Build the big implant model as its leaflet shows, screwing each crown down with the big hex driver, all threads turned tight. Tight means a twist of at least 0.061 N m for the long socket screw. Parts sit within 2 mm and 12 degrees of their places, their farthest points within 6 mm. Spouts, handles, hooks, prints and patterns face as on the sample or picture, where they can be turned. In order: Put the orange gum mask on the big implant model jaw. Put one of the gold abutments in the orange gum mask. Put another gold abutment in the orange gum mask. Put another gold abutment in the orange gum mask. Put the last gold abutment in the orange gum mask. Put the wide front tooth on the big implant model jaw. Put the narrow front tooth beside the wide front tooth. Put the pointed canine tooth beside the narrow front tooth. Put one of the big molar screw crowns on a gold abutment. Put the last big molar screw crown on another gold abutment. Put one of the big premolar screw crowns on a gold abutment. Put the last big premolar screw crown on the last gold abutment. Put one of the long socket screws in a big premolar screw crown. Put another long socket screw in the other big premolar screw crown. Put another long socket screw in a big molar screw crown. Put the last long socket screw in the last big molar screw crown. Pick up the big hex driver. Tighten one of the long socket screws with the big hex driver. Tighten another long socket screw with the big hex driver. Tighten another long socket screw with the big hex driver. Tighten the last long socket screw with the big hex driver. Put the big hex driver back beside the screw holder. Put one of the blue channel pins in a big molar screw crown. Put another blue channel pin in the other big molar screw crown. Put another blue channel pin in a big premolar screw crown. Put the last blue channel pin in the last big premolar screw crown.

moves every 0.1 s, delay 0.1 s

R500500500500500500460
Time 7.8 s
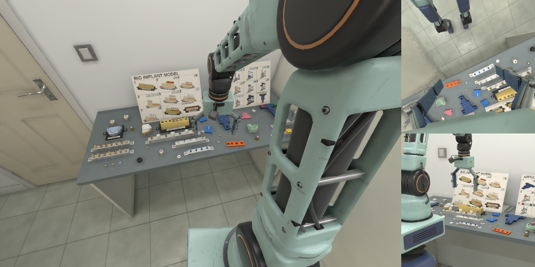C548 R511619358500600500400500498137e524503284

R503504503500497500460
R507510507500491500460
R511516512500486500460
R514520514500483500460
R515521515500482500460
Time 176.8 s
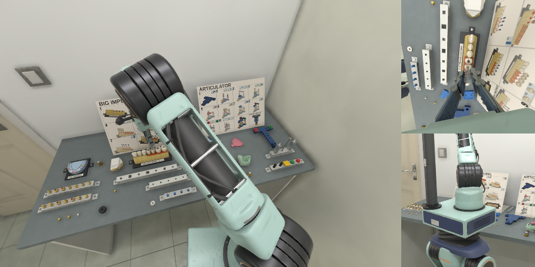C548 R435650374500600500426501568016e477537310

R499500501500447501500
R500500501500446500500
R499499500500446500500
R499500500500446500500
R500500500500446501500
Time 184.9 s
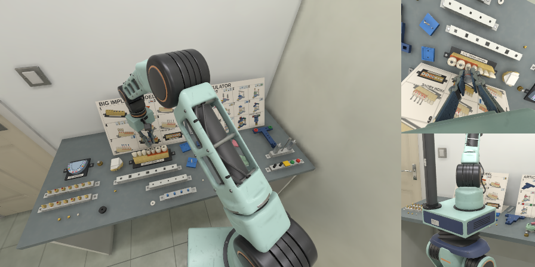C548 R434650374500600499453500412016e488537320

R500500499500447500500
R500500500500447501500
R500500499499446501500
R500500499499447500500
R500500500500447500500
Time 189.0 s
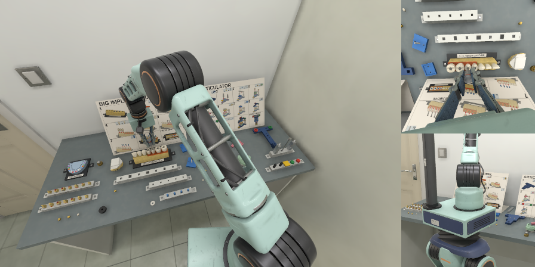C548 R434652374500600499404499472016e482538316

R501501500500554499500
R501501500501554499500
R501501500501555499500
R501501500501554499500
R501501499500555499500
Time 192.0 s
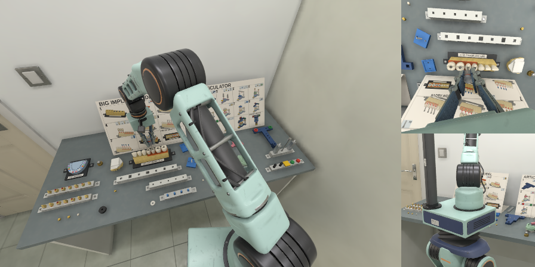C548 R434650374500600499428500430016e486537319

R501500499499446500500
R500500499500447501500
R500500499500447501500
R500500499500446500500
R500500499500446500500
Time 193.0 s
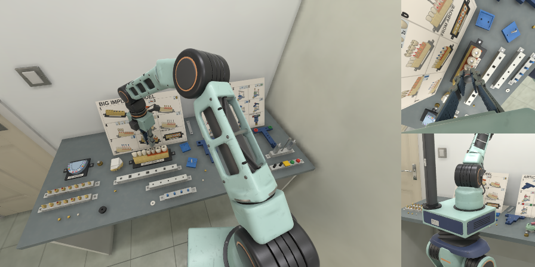C548 R435650373501600499594499465016e499542329

R501500499500456501500
R501500500500468501500
R500500500500482500500
R500500500500494500500
hold
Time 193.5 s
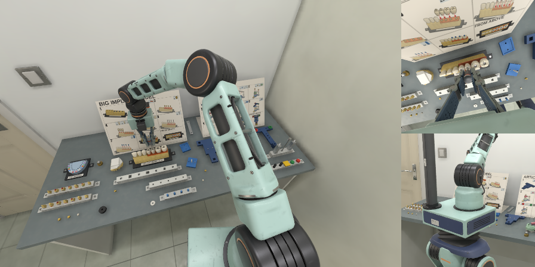C548 R435650373500600499597500525016e502543332

R500500500500500500500
hold
R500501499
R500502499
R500503499500499500500
R500504500
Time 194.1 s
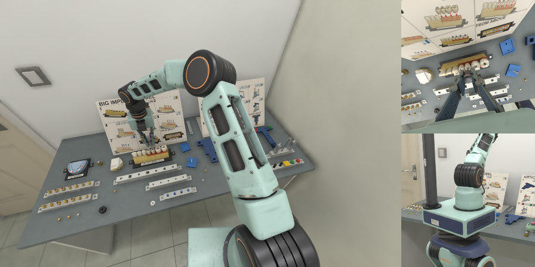C548 R435651373500600499597500525016e502544332

R500503500
hold
hold
R500501500500512500500
R500501500500526500500
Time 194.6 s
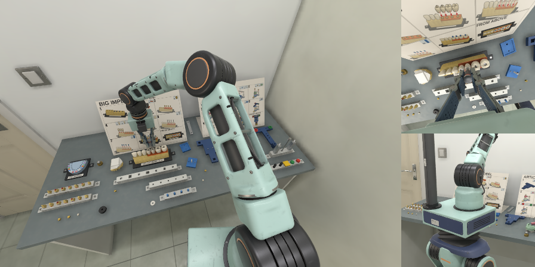C548 R435652373500600499598500519016e502544332

R499501500500538499500
R499501500500547499500
R499501500500551499500
R499501500500552500500
R499501501500552499500
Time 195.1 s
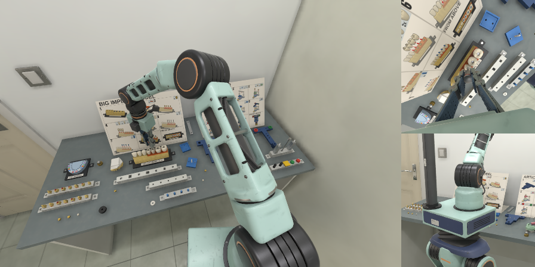C548 R434652373500600499579500439016e496541328

R499501501500552499500
R499501501501552499500
R500501501501552500500
R500501501500552500500
R500501501500552500500
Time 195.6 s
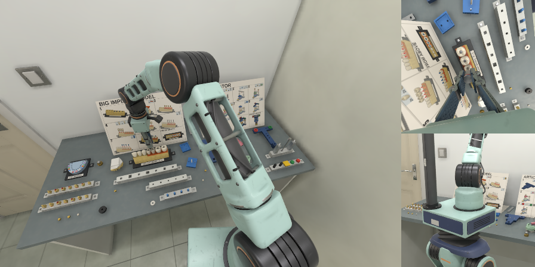C548 R434652374500600499493499400016e490539323

R500501501500552499500
R500501501500551499500
R500501501500551499500
R501501501501551499500
R501501500501552499500
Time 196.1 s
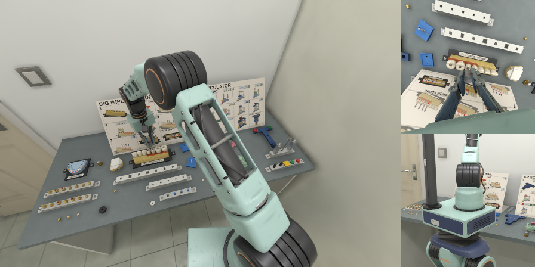C548 R434652374500600499414499449016e484538318

R501501500501552499500
R501501500500553499500
R501501500500552500500
R501501500500551500500
R501501500500552499500
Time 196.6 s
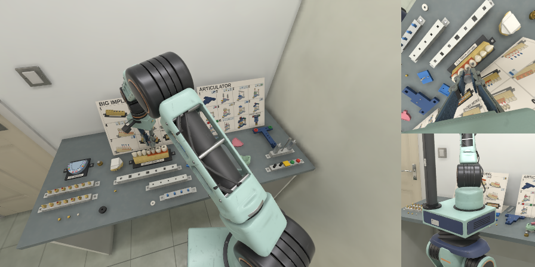C548 R435652374499600499409500542016e478538313

R500501500500553499500
R500501499501550499500
R500501499501536499500
R500501500500523500500
R500501501500512500500
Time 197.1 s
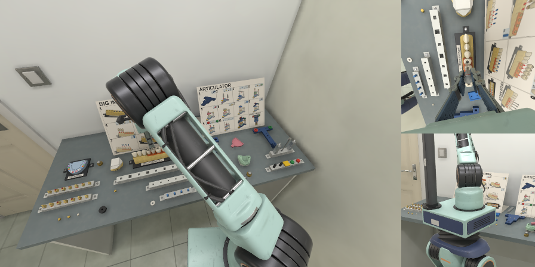C548 R435652374500600500462500593016e473539308

hold
R500501500
hold
hold
R500499500500498500500
R500497500500496500500
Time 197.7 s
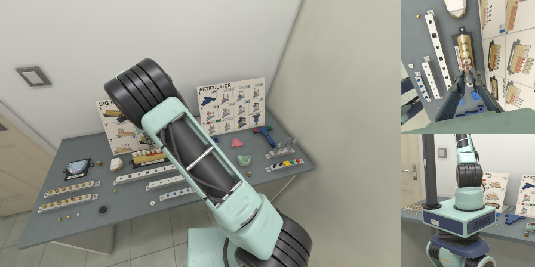C548 R435652374500600500466500594016e473539308

R500490501500495500500
R501485501500494500500
R505487501499489500500
R511494502499484500500
R515499504500482500500
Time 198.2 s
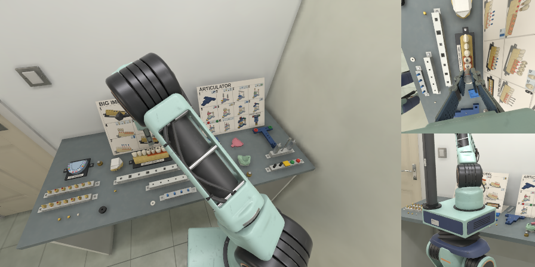C548 R436647374500600499452501588016e476536308

R515502503500480500500
R509502502500472500500
R503501501500463500500
R500500500500455500500e507499506
R500500500499451500500
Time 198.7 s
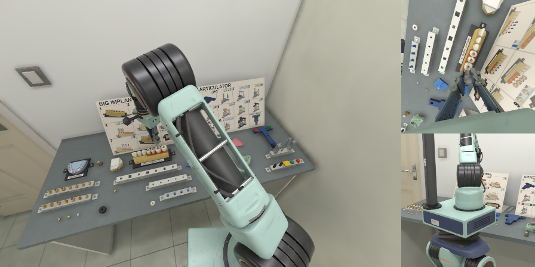C548 R441647375500600500414500550016e481534311

R500500500499448500500
R500500501500448501500
R500500500500448501500
R500500500500448500500
R500500500500448500500
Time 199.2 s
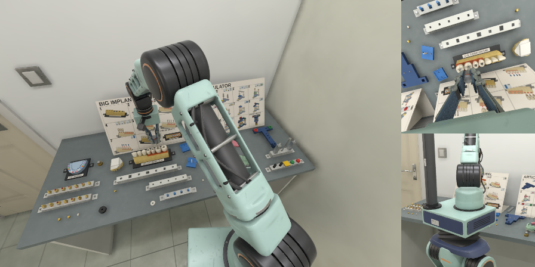C548 R441648375500600500410500457016e488533316

R500500500499448500500
R500500499499448500500
R499500500500448501500
R500500500500448501500
R500500500500448501500
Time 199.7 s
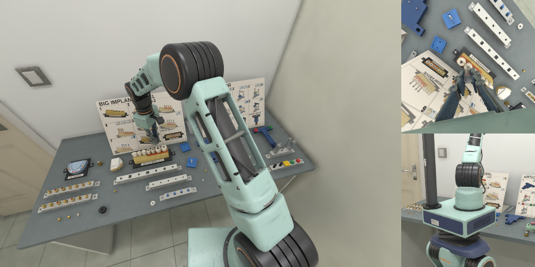C548 R441648375500600499486499401016e495534321

R500500500500448500500
R500500500500449500500
R500500500500458500500
R500500500500469500500
R499499499500483500500
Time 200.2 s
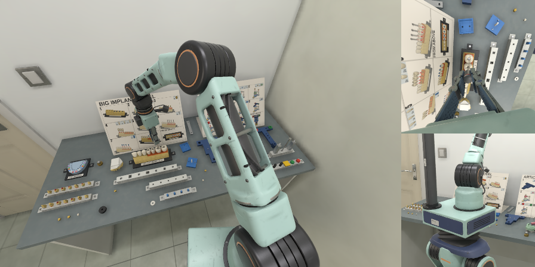C548 R441648375500600500567499426016e500536326

hold
R500500500500499500500
hold
hold
R500502500500498501500
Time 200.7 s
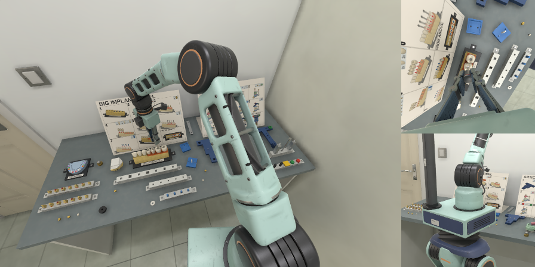C548 R441648375500600500575499433016e500536326

R499505499500496501500
R499506499500495500500
R500506499500495500500
R500506500
R500506500
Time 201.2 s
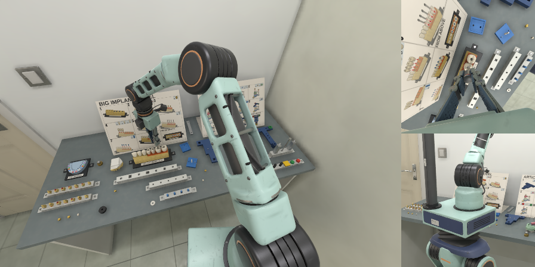C548 R441650375500600500579500439016e501538327

hold
hold
R500501500500512500500
R499501500500527500500
R499501501500540500500
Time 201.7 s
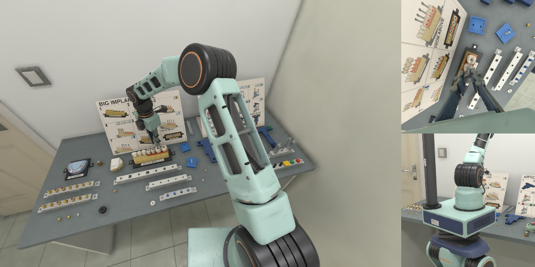C548 R441651375500600500571500429016e499538326

R499501501500549500500
R499501501500553500500
R500501501500553500500
R500501501500554500500
R500501501500554499500
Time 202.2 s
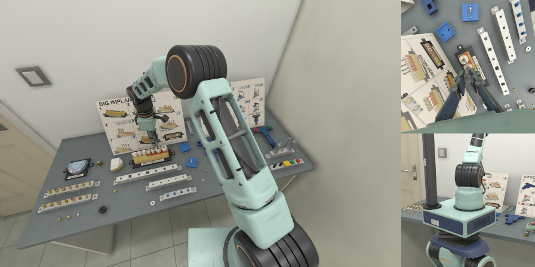C548 R441651375499600500486499401016e493536322

R500501501500555499500
R500501501500555500500
R501501501500554500500
R501501501500554500500
R501501501500553499500
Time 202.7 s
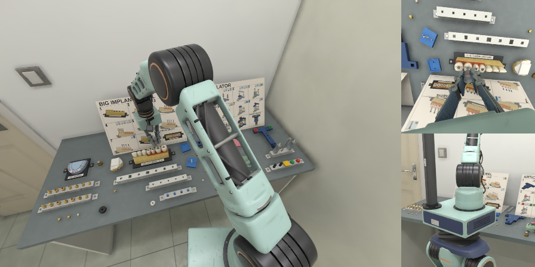C548 R441651376499600499408499461016e486535317

R501501500500554499500
R501501500500554499500
R501501500501555499500
R501501500501554499500
R501501500500554499500
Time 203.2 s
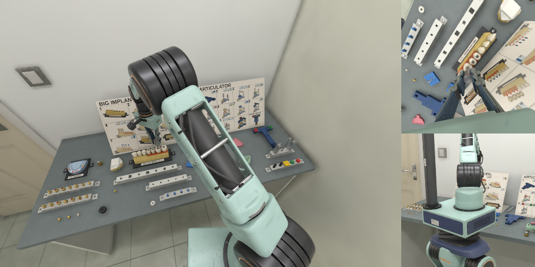C548 R441651376499600499418500558016e479536311

R501501500500554500500
R500501499501554499500
R500501499501554499500
R500501499500553499500e484507488
R500501500500545500500
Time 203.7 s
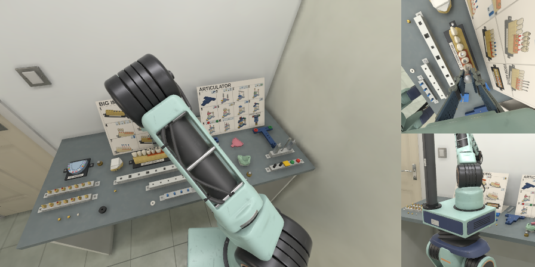C548 R441651375499600500505500600016e472538306

R500500500500533499500
R500499500500516499500
R500497500501502500500
R500496500501496500500
R500495500500493500500
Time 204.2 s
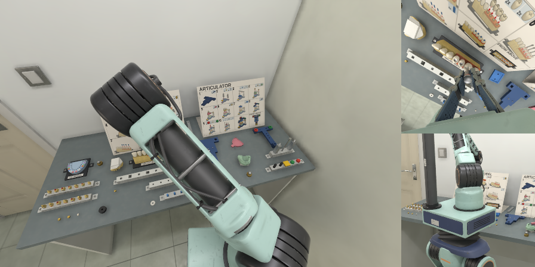C548 R441651375500600500542500591016e470539304

R500498500499485500500
R500499501500474500500
R500500501500461500500
R500500500500452500500
R500500500500447500500
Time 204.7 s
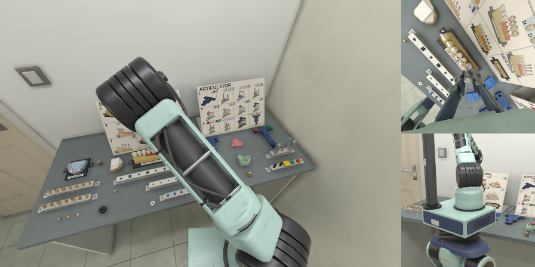C548 R441650375500600500494500600016e474537307

R500499501500447501500
R500499501499447501500
R500500500499446500500
R499500500500446500500
R499500500500447500500
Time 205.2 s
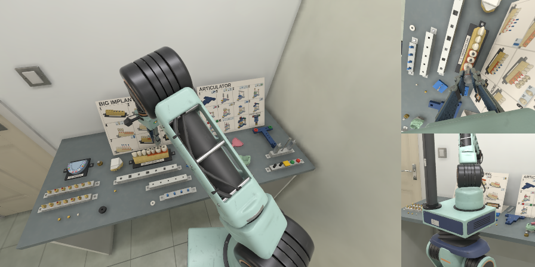C548 R441650375500600499413500549016e481535312

R500500501500447500500
R499500501500446501500
R499499500500446501500
R500499499500447500500
R500500500500447500500
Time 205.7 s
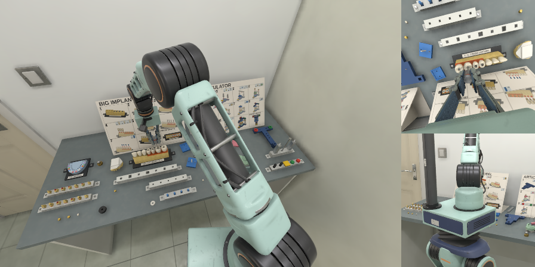C548 R441650376499600500412499452016e488534317

R499500500500446500500
R500500500500447500500
R500500499500447500500
R500500499500446500500e510502508
R500500499500446500500
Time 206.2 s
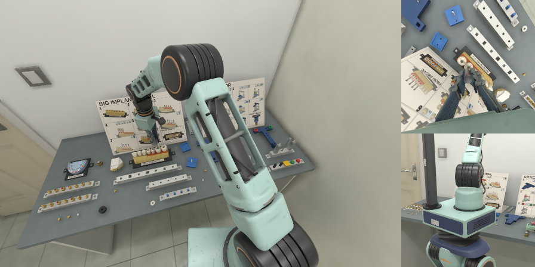C548 R441650376500600500494500400016e494535322

R500500499500447501500
R500500499500446501500
R501500500500446500500
R500500500500447500500
R501500500500446500500
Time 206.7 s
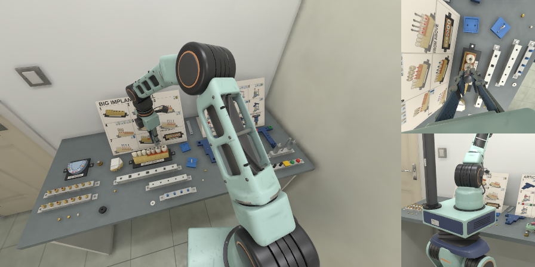C548 R441650375500600500581500442016e501538327

R501500499500448501500
R500500499500456501500
R500500500500468500500
R500500500500482500500
hold
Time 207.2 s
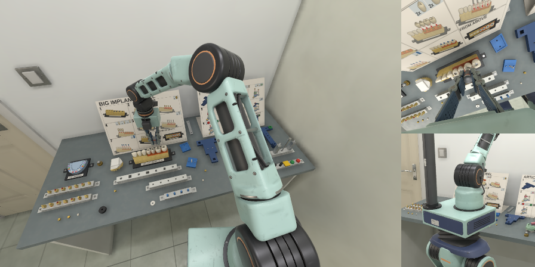C548 R441650375500600499599500516016e506540331

hold
R501501500
R501502499
R500503499
R500504500500500499500
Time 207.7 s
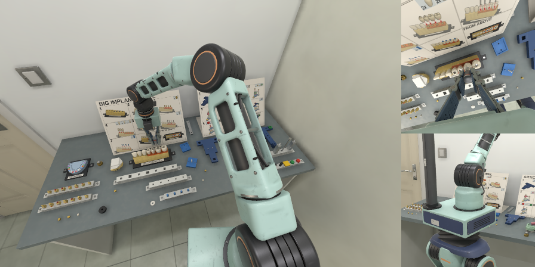C548 R441650375499600499598501518016e506541331

R500503500
hold
hold
R500501500500512500500
R500501500500526500500
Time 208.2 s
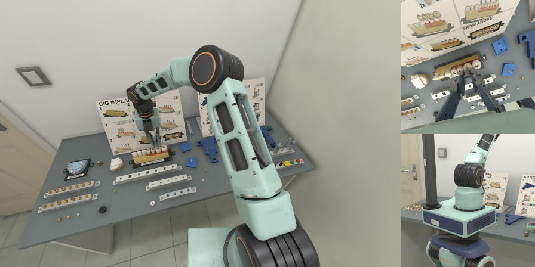C548 R441651375500600499599500516016e505541331

R499501500500540500500
R499501500500550499500
R499501500500554499500
R499501500500554499500
R499501501500554499500
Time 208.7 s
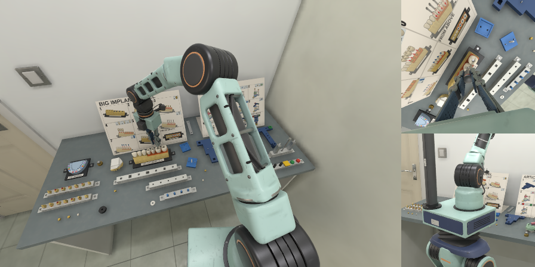C548 R441651375500600499578500437016e499538327

R499501501500554499500
R500501501500554499500
R500501501500554500500
R500501501500554500500
R500501501500554499500
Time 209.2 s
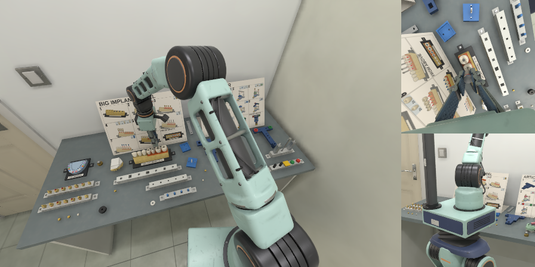C548 R441651375499600499487499401016e492536322

R500501501500555499500
R500501501500555499500
R501501501501555499500
R501501501501554499500
R501501501500554499500
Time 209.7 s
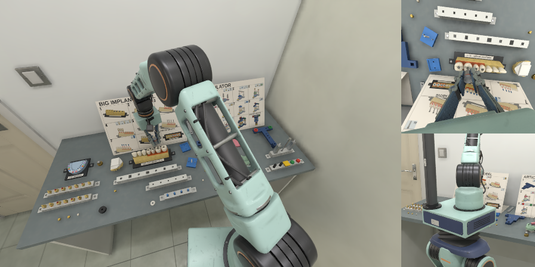C548 R441651376500600499408500460016e485536316

R501501501500554499500
R501501500501554499500
R501501499501554499500
R501501500501554499500
R501501500500554499500
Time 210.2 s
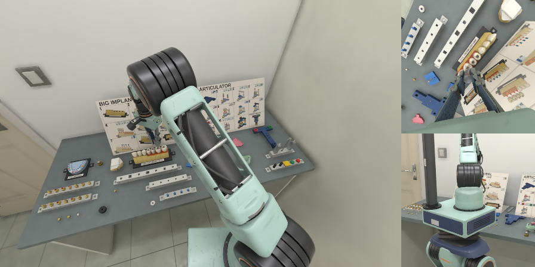C548 R441651376500600499418500557016e479536311

R501501499501554499500
R500501499501554499500e483505487
R500501499501555499500
R500501500500553499500
R500501500500544499500
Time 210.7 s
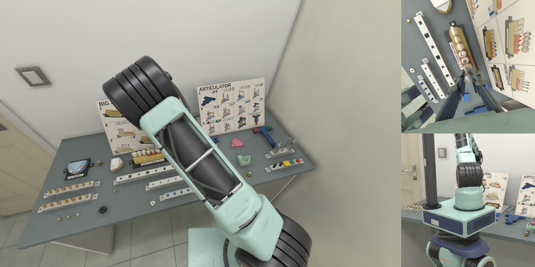C548 R441652375500600499506501600016e471539306

R500500500500532500500
R500499500501516500500
R500497500501503500500
R500496500500496499500
R500496501500493500500
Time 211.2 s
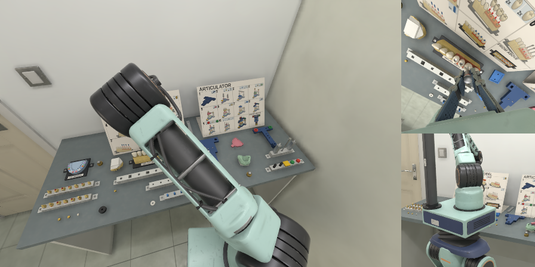C548 R441651375500600499542501591016e469539304

R499498500500485500500
R500499500500474500500
R500499501500461500500
R500499501499451501500
R500500500499447501500
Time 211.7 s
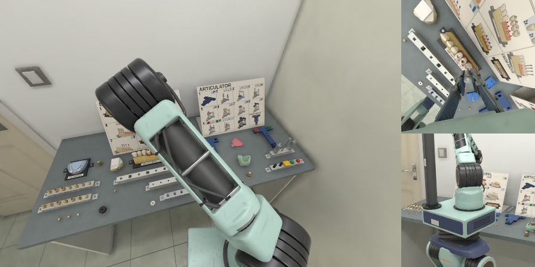C548 R441650375500600499494501600016e474537307

R500500500500447500500
R500500501500446500500
R499499501500446501500
R500500501499447501500
R500500500500446500500
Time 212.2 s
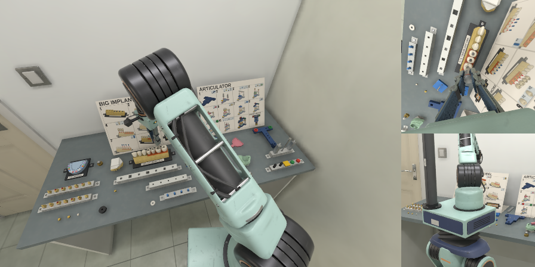C548 R441650376500600499413500548016e481535312

R499500500500447500500
R499500500500446500500
R500500500499446501500
R500500500499446501500
R500499500500447500500
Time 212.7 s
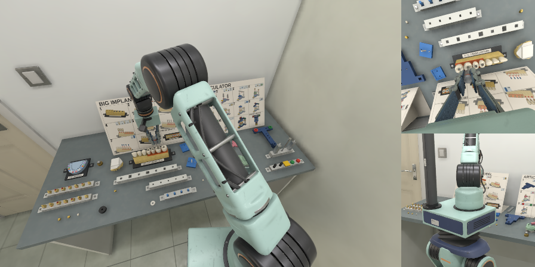C548 R441650376500600499413499451016e488535318

R499500499500447500500
R500500499500447500500e509501507
R500500499500446501500
R500500499500446501500
R500500499500446500500
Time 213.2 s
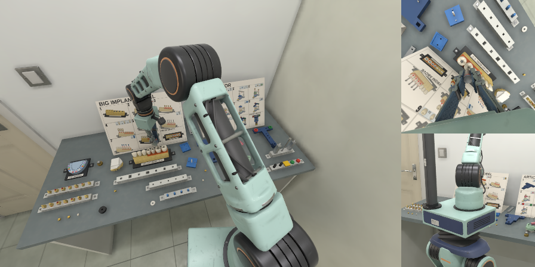C548 R441650375500600499494499400016e494536322

R500500499500446500500
R500500500500447500500
R501500500500447501500
R500500500500446501500
R501500499500446500500
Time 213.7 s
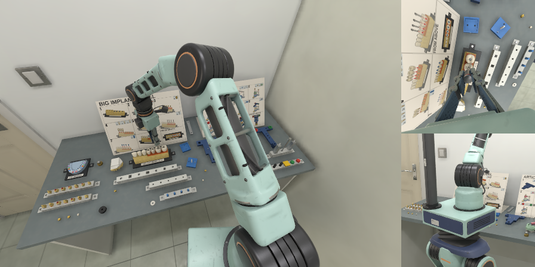C548 R441650375500600499582500442016e501538327

R501500499500449500500
R500500500500456501500
R500500500500468501500
R501500500500482500500
hold
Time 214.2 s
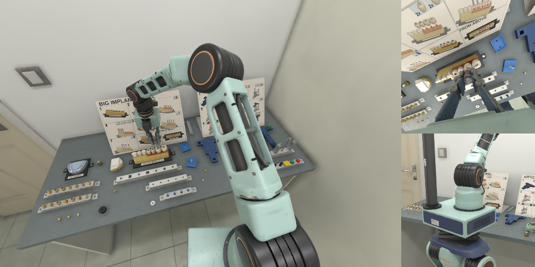C548 R441650375500600499599501516016e505540331

hold
R500500500
R500502499
R500504499
R500504500
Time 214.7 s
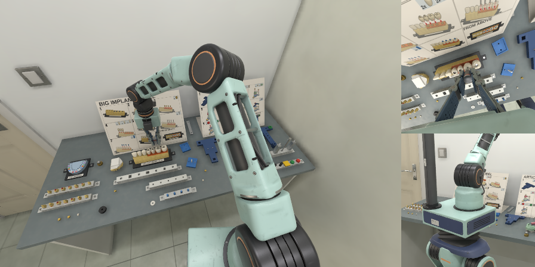C548 R441651375500600500598500518016e505541331

R500502500
R500501500
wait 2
R500501500500512500500
R499501500500526500500
R499501500500540499500
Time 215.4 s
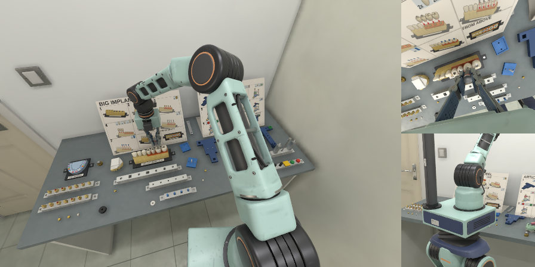C548 R441652375500600499600500506016e504540330

R499501500500549499500
R499501500500553499500
R499501501500554500500
R499501501500555500500
R499501501500555499500
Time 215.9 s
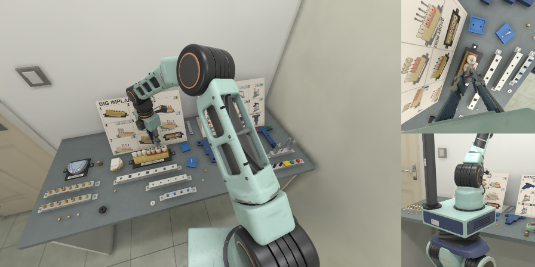C548 R441652375500600499564500423016e497537325

R499501501500555499500
R499501501500554499500
R500501501501554500500
R500501501501555500500
R500501501500554499500
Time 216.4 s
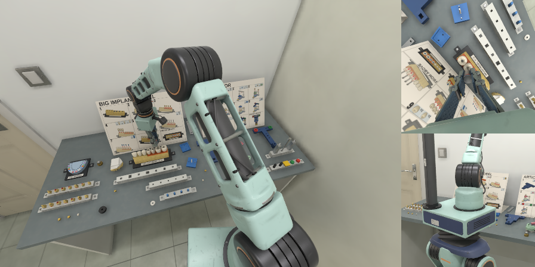C548 R441652376500600499467499406016e490536320

R500501502500554499500
R501501501501554499500
R501501501501554500500
R501501501501554500500
R501501501500554499500
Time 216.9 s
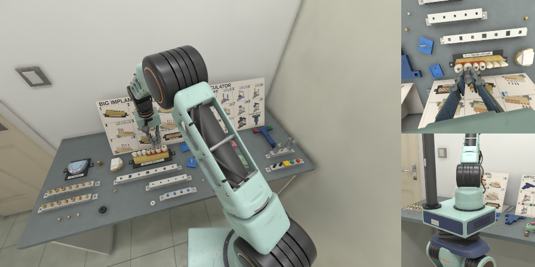C548 R441652376500600499402499478016e484536316

R501501500501555499500
R501501500501555499500
R501501500501554499500
R500501500500554499500
R500501500501554499500
